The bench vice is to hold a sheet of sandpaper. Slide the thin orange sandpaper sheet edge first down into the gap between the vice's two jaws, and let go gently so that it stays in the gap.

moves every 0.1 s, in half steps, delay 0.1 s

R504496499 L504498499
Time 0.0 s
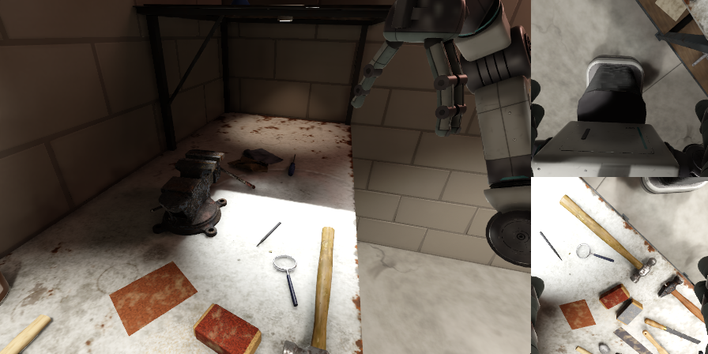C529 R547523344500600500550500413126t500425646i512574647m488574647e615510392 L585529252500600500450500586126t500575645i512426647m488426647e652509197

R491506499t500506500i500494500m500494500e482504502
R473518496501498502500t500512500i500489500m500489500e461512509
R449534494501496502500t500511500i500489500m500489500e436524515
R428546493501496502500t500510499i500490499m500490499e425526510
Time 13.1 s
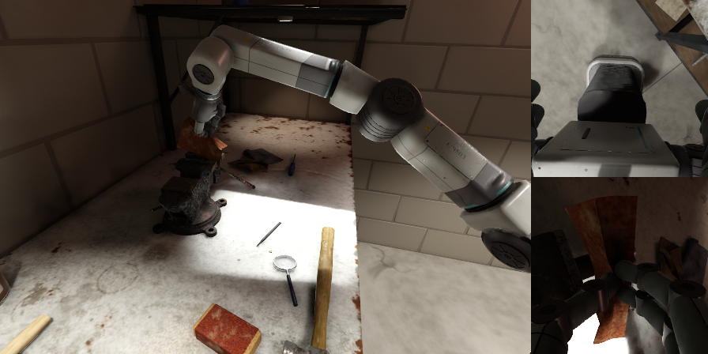C529 R458563427479580556544457578000t500492646i512504647m488504647e563534383 L585529252500600500450500586126t500575645i512426647m488426647e652509197

R501530508501494491500
R496526508500490487500
R492520503501488485500
R494516500501488485500
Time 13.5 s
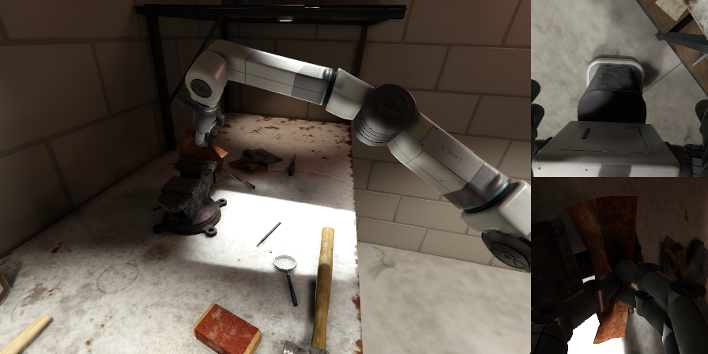C529 R457571429482581555536453581000t500492646i512504647m488504647e561537384 L585529252500600500450500586126t500575645i512426647m488426647e652509197

R494514500501488485500
R496516501499488485500
R499516503499492490500
R503512501501496496500
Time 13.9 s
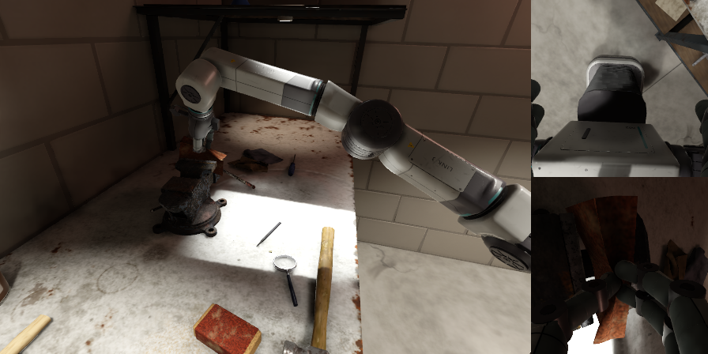C529 R455575429487583554524450583000t500492646i512504647m488504647e555543379 L585529252500600500450500586126t500575645i512426647m488426647e652509197

R504508499501498497500
R506502498
hold
R508498497
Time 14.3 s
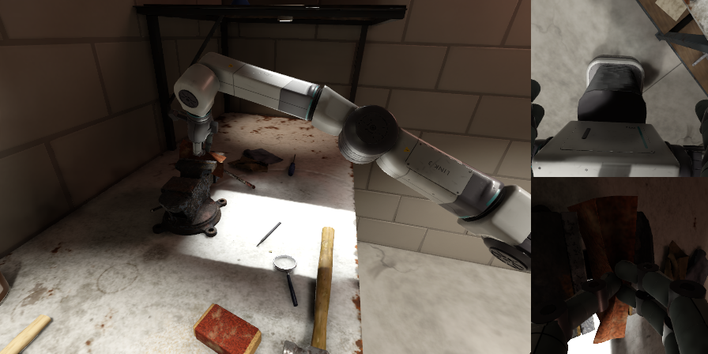C529 R454577429488583554522449583000t500492646i512504647m488504647e553545378 L585529252500600500450500586126t500575645i512426647m488426647e652509197

hold
hold
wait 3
R508498497
hold
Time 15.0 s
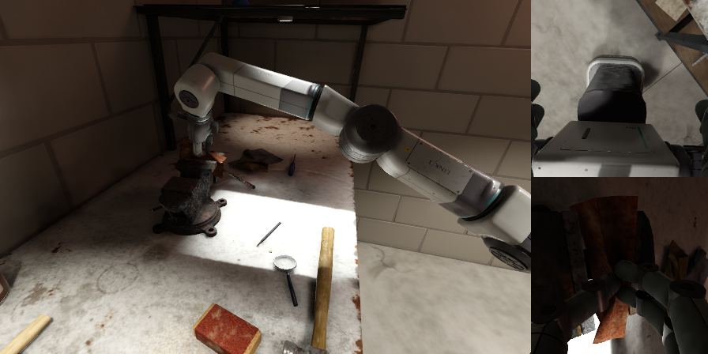C529 R454577429487583554522449583000t500492646i512504647m488504647e553545379 L585529252500600500450500586126t500575645i512426647m488426647e652509197

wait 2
Rt500510496i500494498m500494497
Rt500502497i500502499m500502498
Rt500493499i500510500m500510499
Rt500489499i500512500m500512499
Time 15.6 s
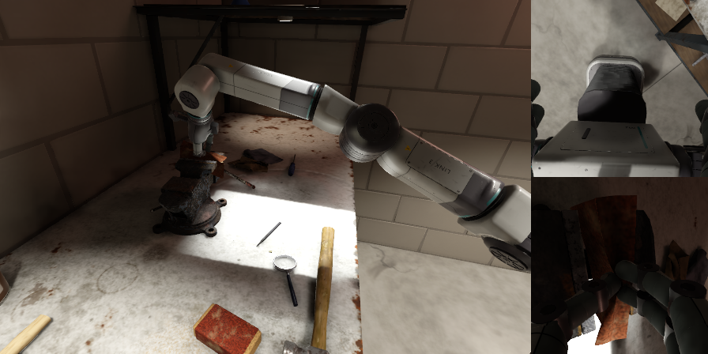C529 R454578429488583554522449583000t500493645i512505646m488505646e554545379 L585529252500600500450500586126t500575645i512426647m488426647e652509197

Rt500489501i500512501m500512501
Ri500506500m500507500
Rt500498500m500503500
hold
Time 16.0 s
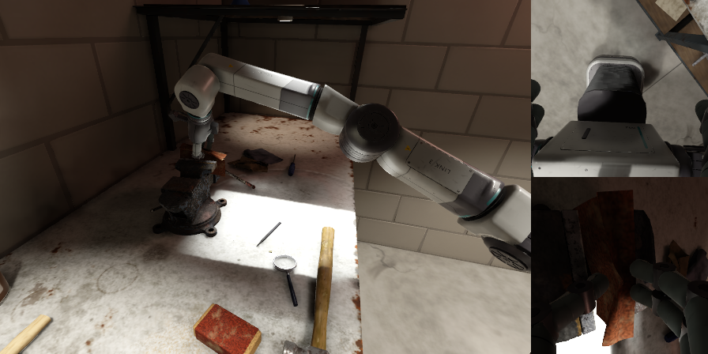C529 R454578429488583554522449583018t500482646i512517647m488517646e554545379 L585529252500600500450500586126t500575645i512426647m488426647e652509197

R509492495t500495500i500505500m500505500
R513482487t500489500i500511500m500511500
R521464474t500487500i500513500m500513500
R534440457
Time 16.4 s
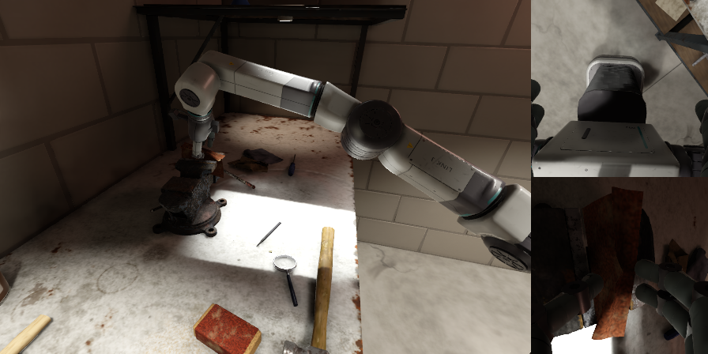C529 R455575427487583554522449583031t500475646i512523646m488523646e555543379 L585529252500600500450500586126t500575645i512426647m488426647e652509197

R545426447
R552424447
R550434454e532464506
R539450466499500498500
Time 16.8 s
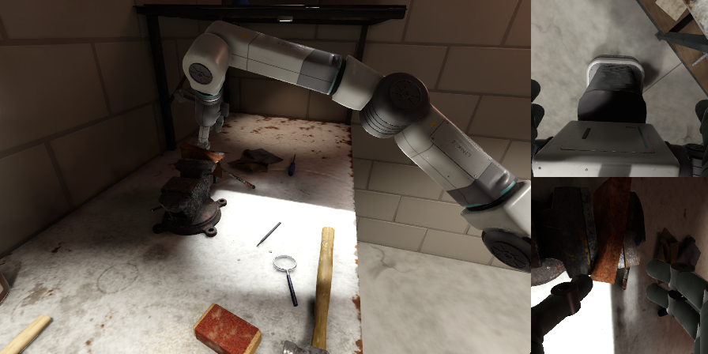C529 R464561417487583555522449583045t500468645i512530646m488531646e564531381 L585529252500600500450500586126t500575645i512426647m488426647e652509197

R525472479
hold
R506494498
hold
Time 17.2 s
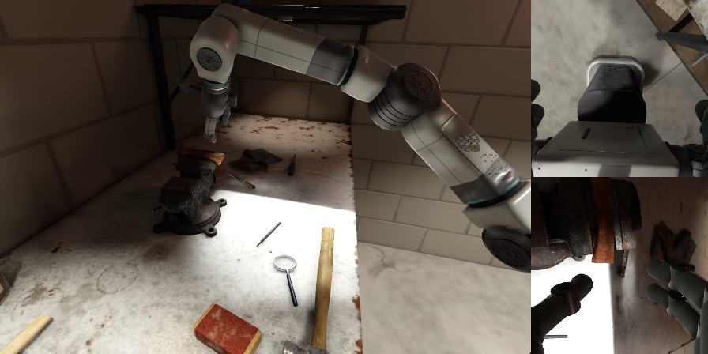C529 R468556413488583554521449583045t500468645i512531646m488531646e568527382 L585529252500600500450500586126t500575645i512426647m488426647e652509197

hold
hold
hold
R501496497
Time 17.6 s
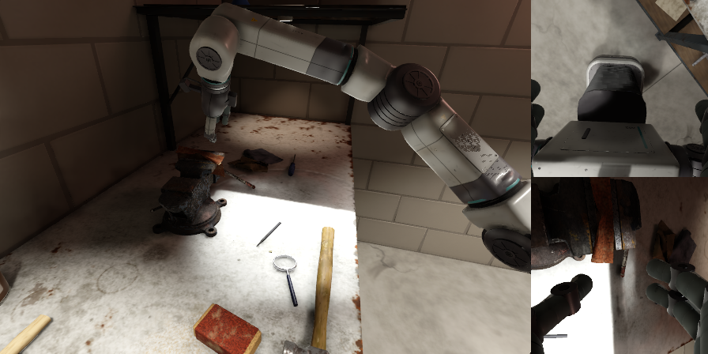C529 R468556413488583554521449583045t500468645i512531646m488531646e568527382 L585529252500600500450500586126t500575645i512426647m488426647e652509197

hold
hold
R504496501
hold
hold
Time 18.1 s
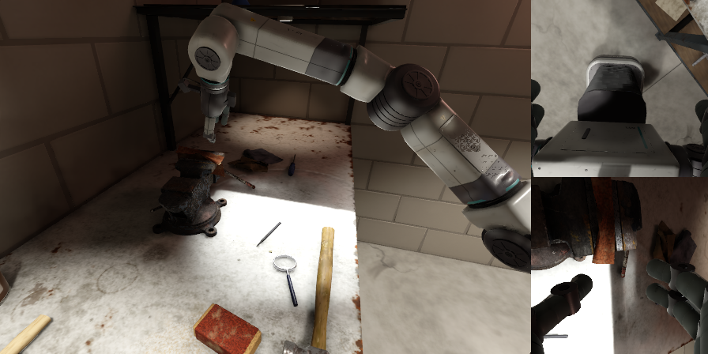C529 R468556413488583554521449583045t500468645i512531646m488531646e568527382 L585529252500600500450500586126t500575645i512426647m488426647e652509197

hold
hold
hold
hold
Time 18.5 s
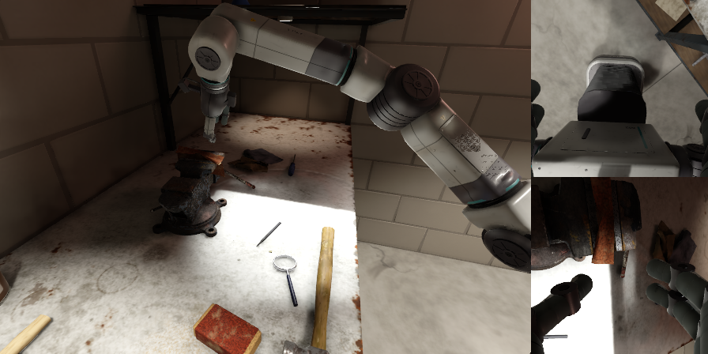C529 R468556413488583554521449583045t500468645i512531646m488531646e568527382 L585529252500600500450500586126t500575645i512426647m488426647e652509197

hold
hold
hold
hold
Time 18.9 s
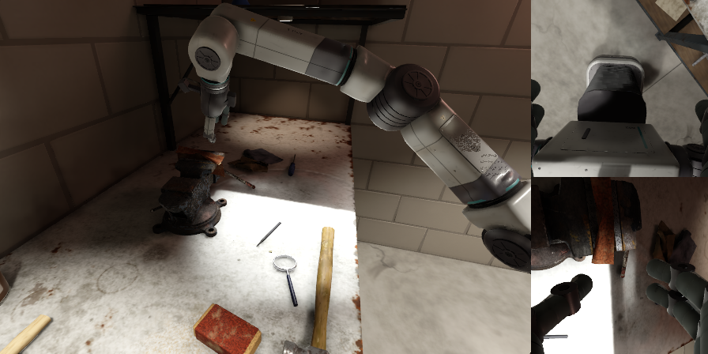C529 R468556413488583554521449583045t500468645i512531646m488531646e568527382 L585529252500600500450500586126t500575645i512426647m488426647e652509197

done
